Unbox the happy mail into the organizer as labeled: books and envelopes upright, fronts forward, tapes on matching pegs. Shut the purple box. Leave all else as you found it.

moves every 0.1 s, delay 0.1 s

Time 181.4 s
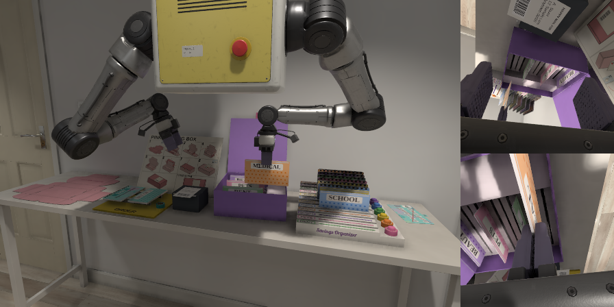C511 R539560496500600500478500403001e616507469 L444547518539592499503500600093e380529455

R555502482500502500500
R554502482
R554502482499502499500
R554502482e530469456
R554502482500502500500e526467455
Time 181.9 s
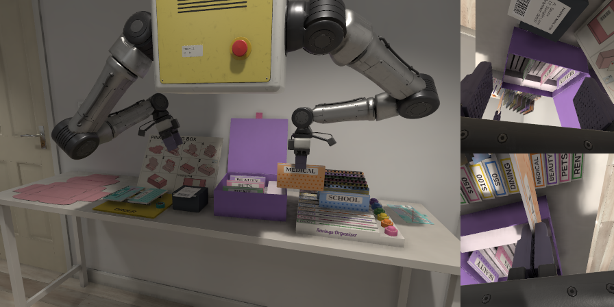C511 R568561486500600500475500403001e636494445 L444547518539592499503500600093e380529455

R555502482
R554502482500502500500
R550509483
R544523485500501499500
R532531489500501499500
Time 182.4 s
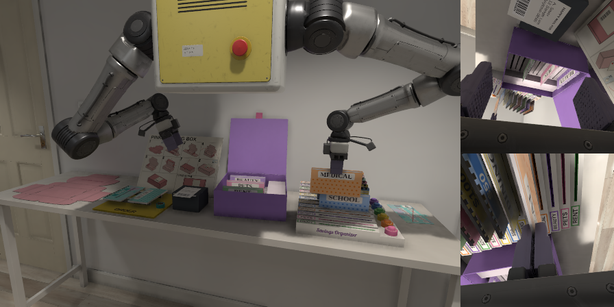C511 R596566476500600500472500404001e643480424 L444547518539592499503500600093e380529455

R516530495
R505524498
R500515500
R500506500
R500502501
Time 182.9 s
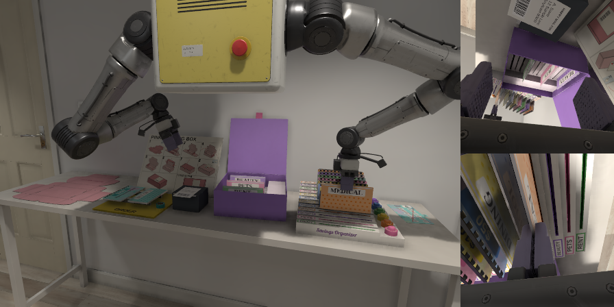C511 R600577475500600500471500404001e642483424 L444547518539592499503500600093e380529455

hold
hold
hold
R500500499501500503500
R501501499502500505500
R502503498
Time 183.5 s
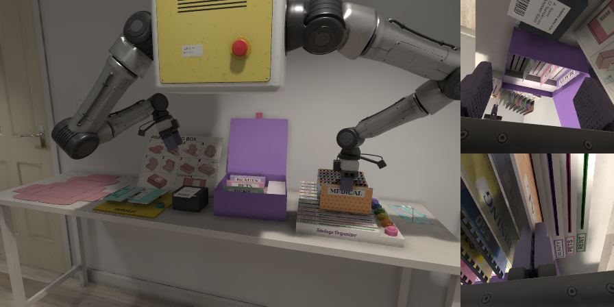C511 R600577475498600501471500404001e643483423 L444547518539592499503500600093e380529455

R502505499
R501506499
R501506500499500499500
R499511500499500497500
R497516501499500496500
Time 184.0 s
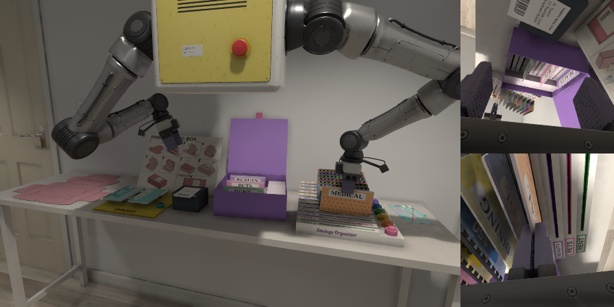C511 R600580475497600501471500404001e642485424 L444547518539592499503500600093e380529455

R498516500
R499512500
R500507500
hold
hold
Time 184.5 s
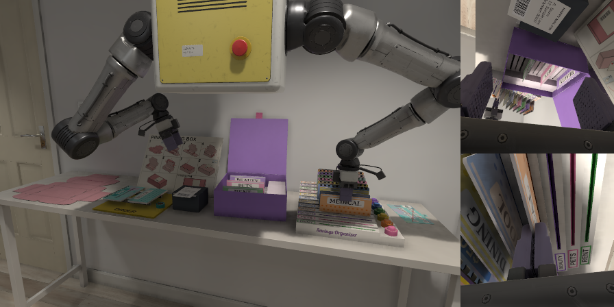C511 R600587475500600500471500404001e641489426 L444547518539592499503500600093e380529455

hold
R501499500500500500511
hold
R500500500
hold
hold
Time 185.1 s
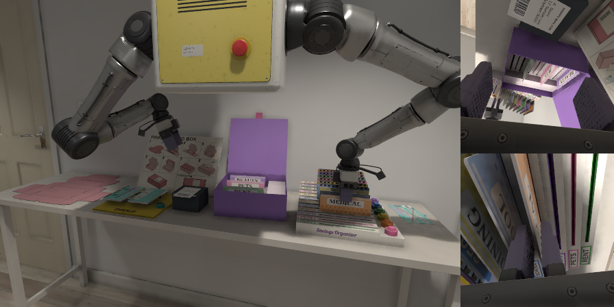C511 R600586475500600501471500404012e641488426 L444547518539592499503500600093e380529455

hold
R500496500
R500488500
R496478505
R489469512e503490505
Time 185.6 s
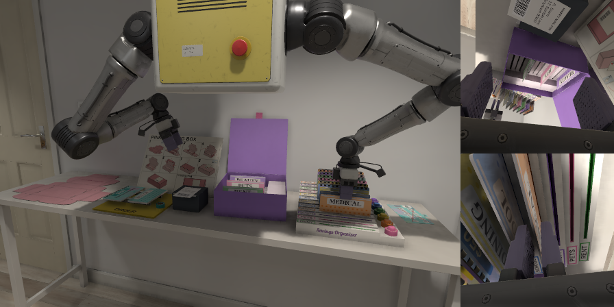C511 R599581475500600501471500404012e641486425 L444547518539592499503500600093e380529455

R478471522501500500500e500497517
R468485532501499500500
R461496538501498499500
R459499541502498499500
R460500540
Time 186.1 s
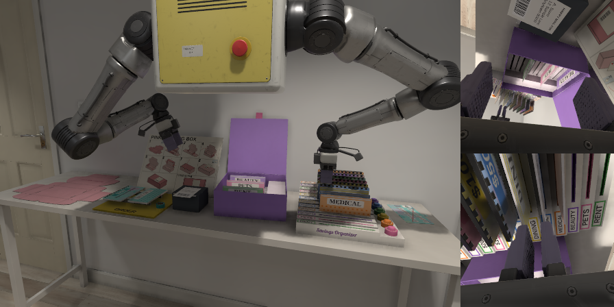C511 R582573492501600503473503404012e637493441 L444547518539592499503500600093e380529455

R460500540501499500500
R459499540502499500500
R459499540502498500500
R460500540502498500500
R460500540502499499500e467511542
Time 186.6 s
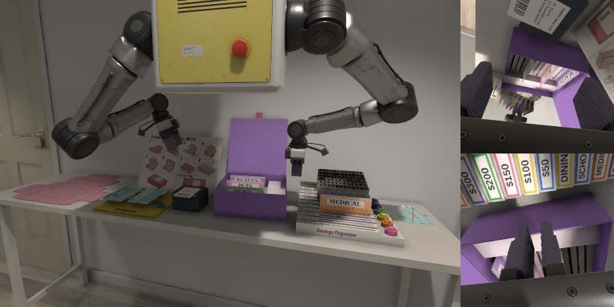C511 R560573514501600505476505403012e622503464 L444547518539592499503500600093e380529455

R460499540502499499500
R460499540502499500500
R460499540502498500500
R460500540
R460500539502499500500
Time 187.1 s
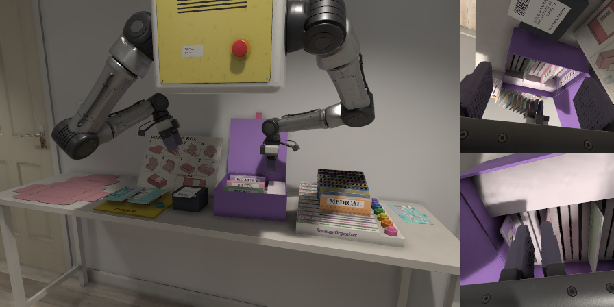C511 R538573536502600508478508403012e601507484 L444547518539592499503500600093e380529455

R460499539502499500500
R462502538502498499500
R466508535
R475513524502499500500
R488516511
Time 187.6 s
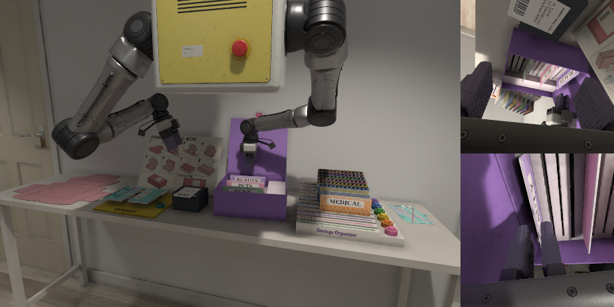C511 R519576554502599511481511403012e577508496 L444547518539592499503500600093e380529455

R498515502
R501510500
hold
hold
hold
R501508500e497499501
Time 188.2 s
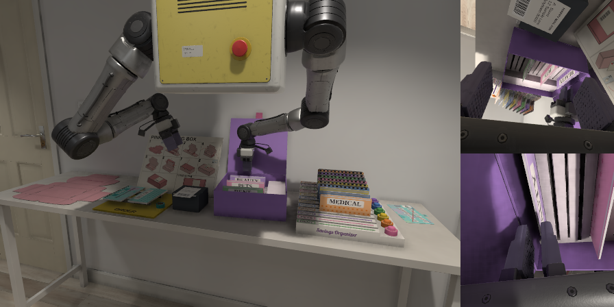C511 R519580555502599512481512403012e575510496 L444547518539592499503500600093e380529455

R501515501
R500518502
R500518502
R501513501
R500506501
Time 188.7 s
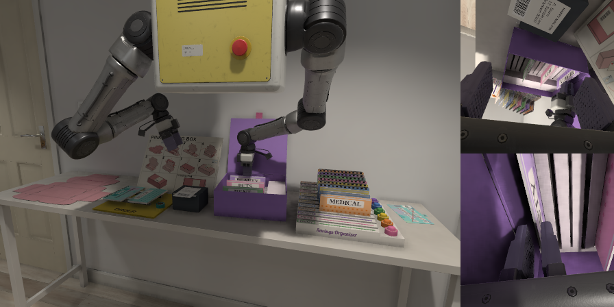C511 R519588556502599511481512403012e571512495 L444547518539592499503500600093e380529455

hold
hold
R500500500
hold
R500500500500500500488
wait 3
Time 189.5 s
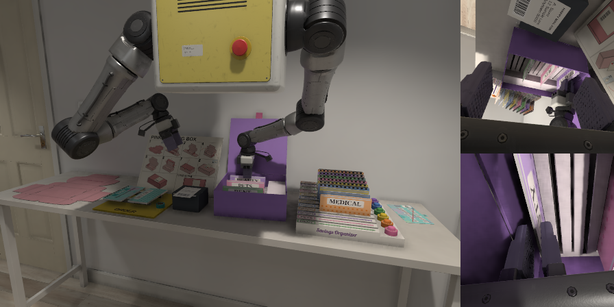C511 R519589556502599512481512403011e570512495 L444547518539592499503500600093e380529455

hold
hold
hold
R500497501499500500500
R500493501497500501500
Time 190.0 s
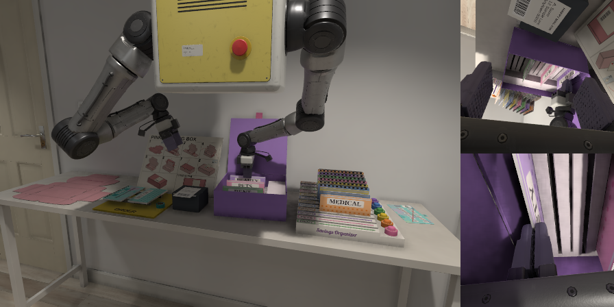C511 R519589555502599510481510402001e570512495 L444547518539592499503500600093e380529455

R500490502496500501500
R501490501495500501500
R500489500495500501500
R500487500495500501500
R500482500497500500500
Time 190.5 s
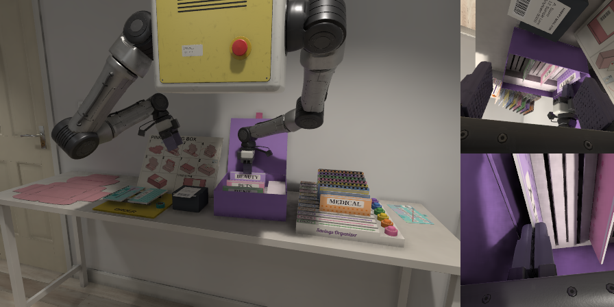C511 R519583556500600501481501402001e570510497 L444547518539592499503500600093e380529455

R500479500
R500485500
R500494500
hold
R500499500
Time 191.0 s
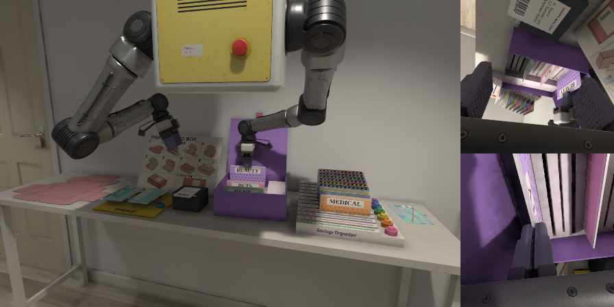C511 R519577556500600500481500402001e573507498 L444547518539592499503500600093e380529455

hold
hold
R500493500
R501483499
R505468496
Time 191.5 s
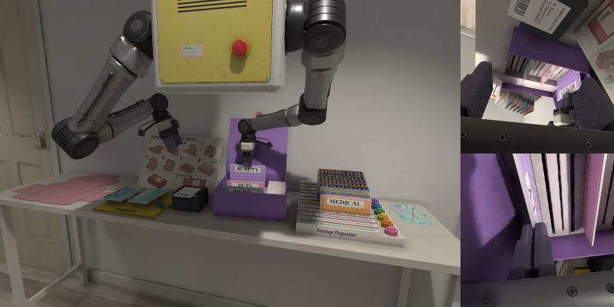C511 R519573556500600500481500402001e574506499 L444547518539592499503500600093e380529455

R510459490
R519462479500501500500e539485495
R528470469
R535483461499501500500
R538492458499502500500
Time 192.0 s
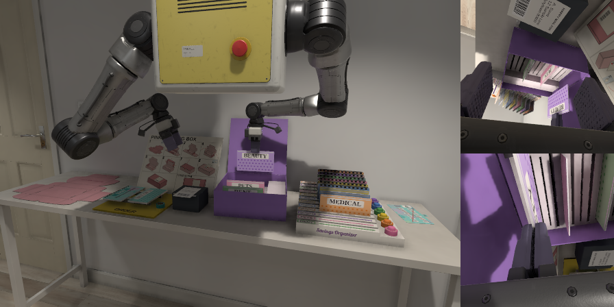C511 R531556543500600501480501402001e595500493 L444547518539592499503500600093e380529455

R538497457
R538498457499501500500
R538499457499501500500
R539499457499502500500
R539498457
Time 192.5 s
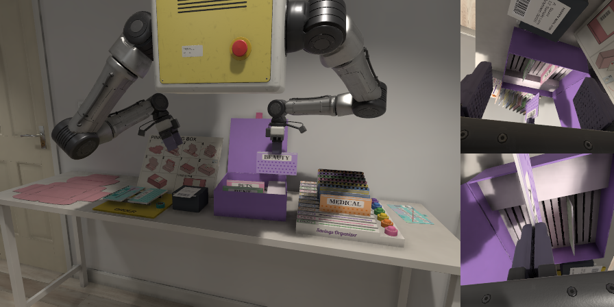C511 R551554520500600500477500403001e618499474 L444547518539592499503500600093e380529455

R538498458500501500500
R538498458500501500500
R538498458499502500500e531481454
R538498458
R538498459500501500500
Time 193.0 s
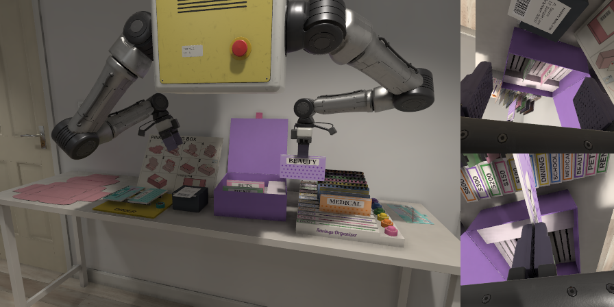C511 R572553498500600500474500403001e636490449 L444547518539592499503500600093e380529455

R537498458500501500500
R537498458499502500500
R538503459
R536511461500501500500
R529526468500501500500
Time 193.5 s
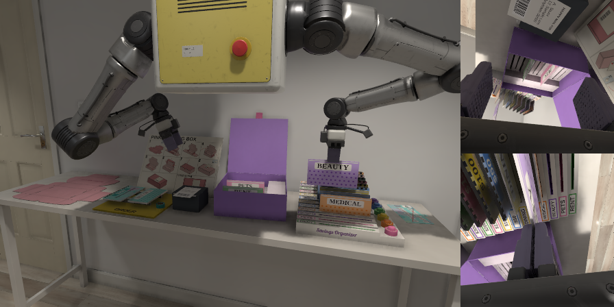C511 R592554475500600500472500404001e644476421 L444547518539592499503500600093e380529455

R520540477
R510544488
R504540495
R501527500
R500516500
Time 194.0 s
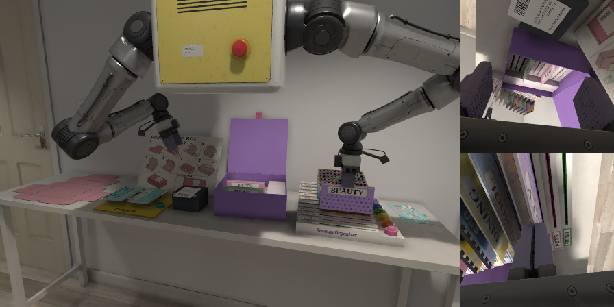C511 R598574469499600500471500404001e643481419 L444547518539592499503500600093e380529455

R500507500
R500503500
hold
hold
hold
R500501500501500502500
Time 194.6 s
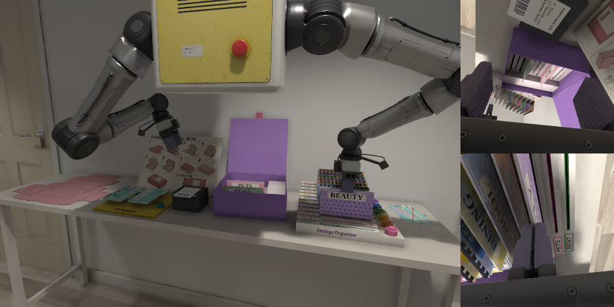C511 R598576469500600500471500404001e643483419 L444547518539592499503500600093e380529455

R501502500502501504500
R502503499
R503505499500500501500
R502506499
R501506500500500498500
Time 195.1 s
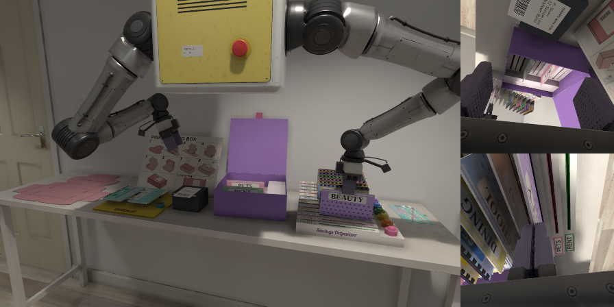C511 R599578468496600501471500404001e643482418 L444547518539592499503500600093e380529455

R498510500499500497500e498507509
R497516501499500497500
R498516501
R499513500500500499500
R500506500
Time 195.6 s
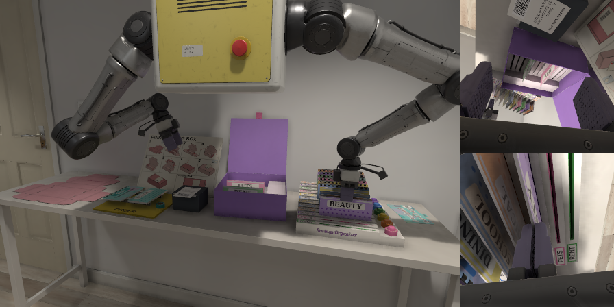C511 R598585468500600500471500404001e641487422 L444547518539592499503500600093e380529455

hold
hold
hold
R500501500500500500511
hold
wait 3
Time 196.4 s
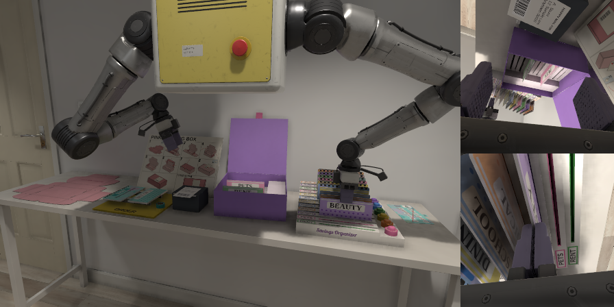C511 R598586469500600500471500404008e641488423 L444547518539592499503500600093e380529455

hold
R500495500
R500488500
R494482506
R483478515
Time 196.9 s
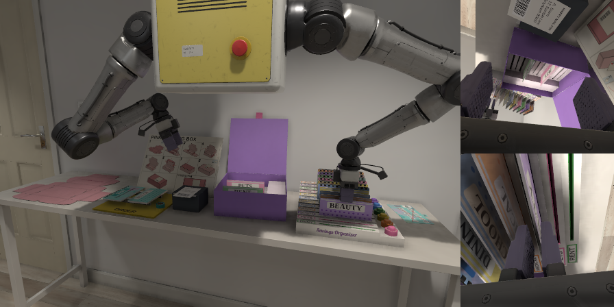C511 R597583469500600500471500404012e642486422 L444547518539592499503500600093e380529455

R470482525500499500500
R461491531500498500500
R456497535
R455499536500498500500e481527545
R456500536
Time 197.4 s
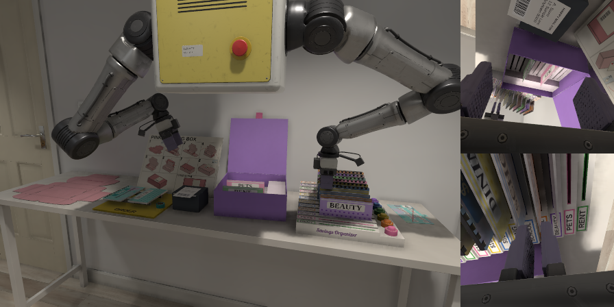C511 R579576484500600500473501404012e635497439 L444547518539592499503500600093e380529455

R457499536500499500500
R456499535500499500500
R456499535500498500500
R456499536500498500500
R456499536
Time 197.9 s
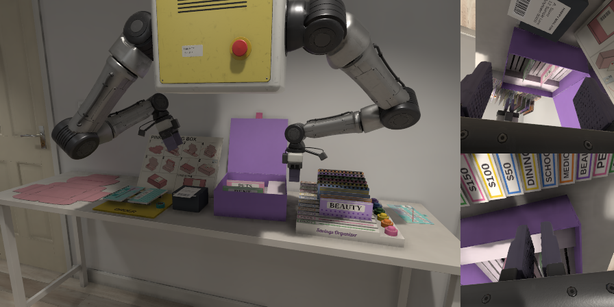C511 R555576503500600500476500403012e619508463 L444547518539592499503500600093e380529455

R456499535500498501500e463509540
R456499535
R457499536500498500500
R456499535
R457500535501499500500
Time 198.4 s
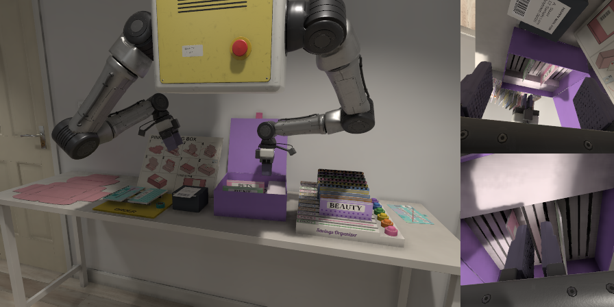C511 R531576522500600500479500402012e597513482 L444547518539592499503500600093e380529455

R459503533501499500500
R468509526500499500500
R482516514
R495518505
R500512500
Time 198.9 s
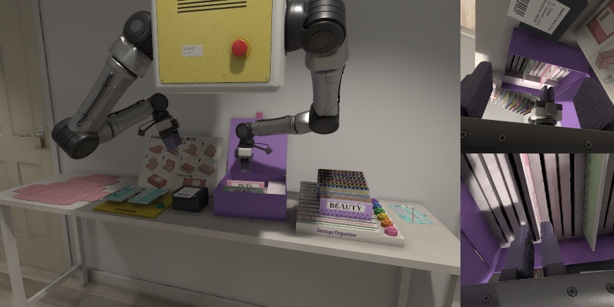C511 R515580535500600499480500402012e580515490 L444547518539592499503500600093e380529455

R500506500
R500502500
hold
hold
hold
R500507500
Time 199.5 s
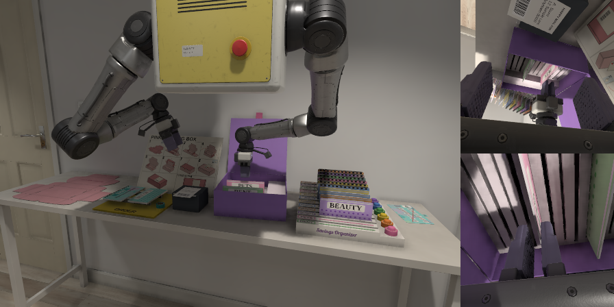C511 R515583536500600500480500402012e580516490 L444547518539592499503500600093e380529455

R501514500
R500519499
R500518500
R500513500
R500506500
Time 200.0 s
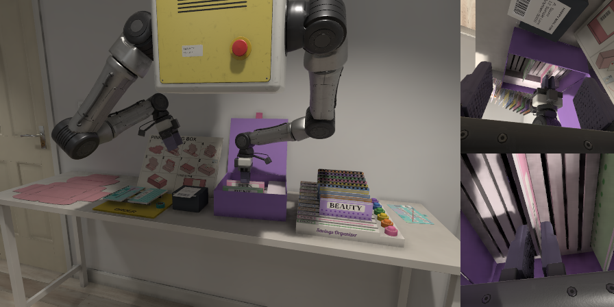C511 R515590535500600500480500402012e577519488 L444547518539592499503500600093e380529455

R500502500
hold
hold
hold
R500500500500500500488
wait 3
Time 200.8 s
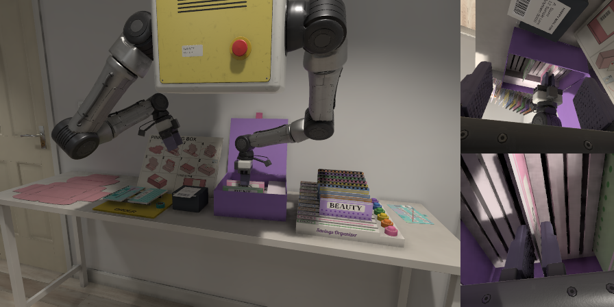C511 R515591535500600500480500402012e576519488 L444547518539592499503500600093e380529455

hold
hold
hold
hold
R500495500500500500500
R500488500
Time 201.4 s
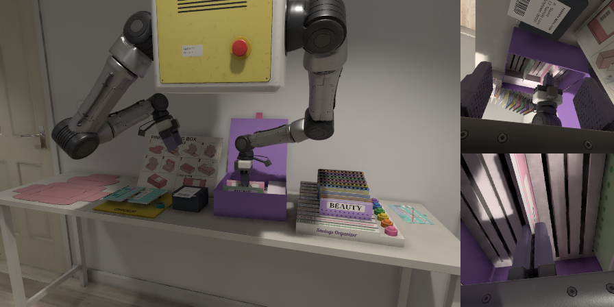C511 R515591535500600500481500402001e577519488 L444547518539592499503500600093e380529455

R500477500
R500465500e513485508
R502455498
R507449495
R516456486
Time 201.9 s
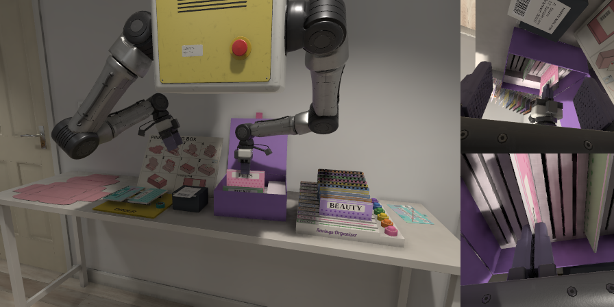C511 R516574535500600500480500402001e585511491 L444547518539592499503500600093e380529455

R528471474500501500500
R538485465
R542493462499502500500
R543496462
R542496462499502500500
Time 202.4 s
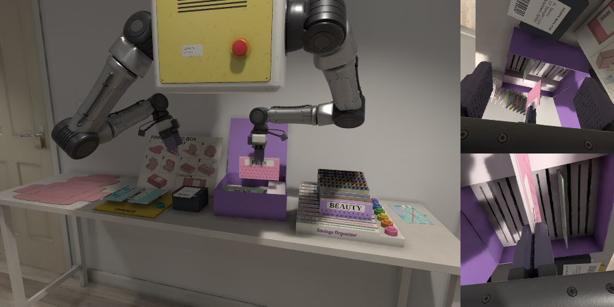C511 R533561519500600501478500402001e607508479 L444547518539592499503500600093e380529455

R542496461
R542497461500501500500
R542496462500501500500e538482459
R542496463500502500500
R542495463
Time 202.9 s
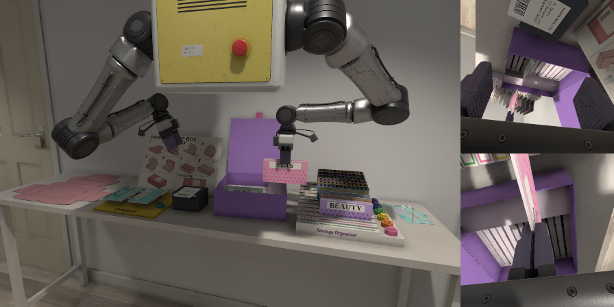C511 R556559499500600501476501403001e628500456 L444547518539592499503500600093e380529455

R542496462499501500500
R542496462499501500500
R542496462500502500500
R541497463500502500500
R541499463
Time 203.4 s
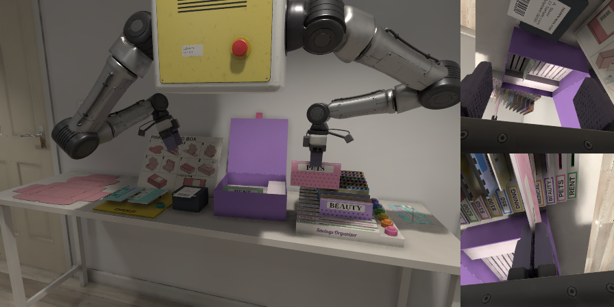C511 R579557478499600501473501404001e642484428 L444547518539592499503500600093e380529455

R538509465499501499500
R533525470
R523538479500501500500
R512544489
R505539496
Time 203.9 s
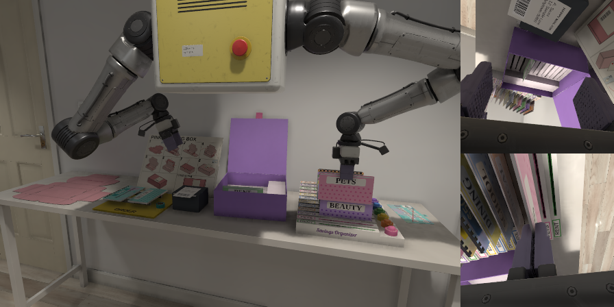C511 R596569463500600500471500404001e643479415 L444547518539592499503500600093e380529455

R501528500
R500516500
R500507500
R500502500
R500501501
